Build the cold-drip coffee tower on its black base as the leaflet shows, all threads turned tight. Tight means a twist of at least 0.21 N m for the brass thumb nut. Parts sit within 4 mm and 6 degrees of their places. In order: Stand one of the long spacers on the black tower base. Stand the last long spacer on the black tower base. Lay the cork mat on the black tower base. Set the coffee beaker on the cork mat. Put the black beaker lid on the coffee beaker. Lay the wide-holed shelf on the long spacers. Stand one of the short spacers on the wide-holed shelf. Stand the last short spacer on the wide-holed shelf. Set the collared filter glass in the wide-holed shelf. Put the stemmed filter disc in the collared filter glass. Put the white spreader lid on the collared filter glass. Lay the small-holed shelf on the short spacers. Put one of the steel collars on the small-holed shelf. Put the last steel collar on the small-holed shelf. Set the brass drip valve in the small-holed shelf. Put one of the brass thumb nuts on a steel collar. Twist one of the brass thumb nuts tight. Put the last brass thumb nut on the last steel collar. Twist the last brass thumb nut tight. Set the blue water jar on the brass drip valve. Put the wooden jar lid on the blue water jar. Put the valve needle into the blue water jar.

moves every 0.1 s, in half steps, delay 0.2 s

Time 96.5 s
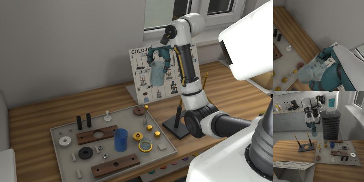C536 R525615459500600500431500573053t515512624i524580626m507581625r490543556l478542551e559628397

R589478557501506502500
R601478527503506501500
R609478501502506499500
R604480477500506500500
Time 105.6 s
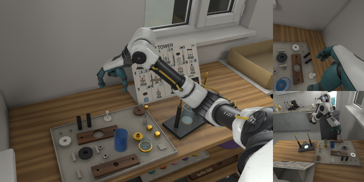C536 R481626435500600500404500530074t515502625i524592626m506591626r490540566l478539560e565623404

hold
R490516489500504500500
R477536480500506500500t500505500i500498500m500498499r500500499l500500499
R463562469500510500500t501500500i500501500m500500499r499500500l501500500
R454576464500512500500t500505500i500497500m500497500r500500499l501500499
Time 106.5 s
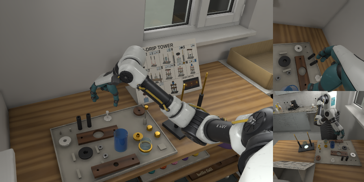C536 R472641429500600499407500537069t515505625i524590626m506589625r490540566l479539559e554637392

R449592458500514500500
R450592460501514502500
R452592461503514501500
R456594463502514499500
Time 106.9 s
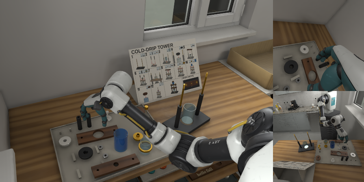C536 R462659421500600499411501546071t515504625i524590626m506590625r490540566l478539560e543648374

R467590472502514499500
R478584482501512502500
R491570491
R498550496
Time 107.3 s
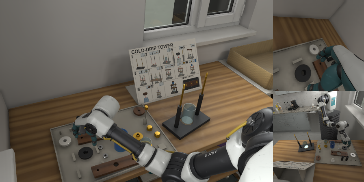C536 R453678415501600500416501554071t515504625i524590626m506590625r490540566l478539560e537652360

R501526497
hold
hold
hold
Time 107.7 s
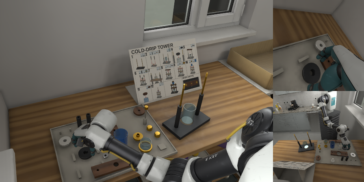C536 R452690414500600500418500557071t515504625i524590626m506590625r490540566l478539560e538654357

hold
hold
R502496499
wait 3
R504498498
R504502498
R503506496
R501508497
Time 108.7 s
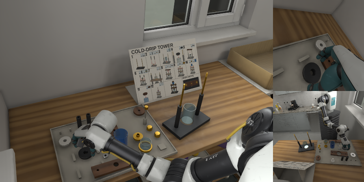C536 R452690414500600500418500557071t515504625i524590626m506590625r490540566l478539560e538654357

R501508497
R501508497501500497500
R501508497
R501506497500500500500
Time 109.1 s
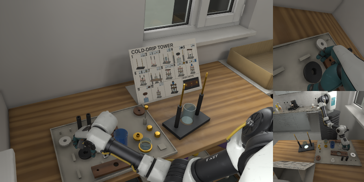C536 R452691414500600500418500557071t515504625i524590626m506590625r490540566l478539560e538654357

R501506497
R502506499
R501504497
R501502497
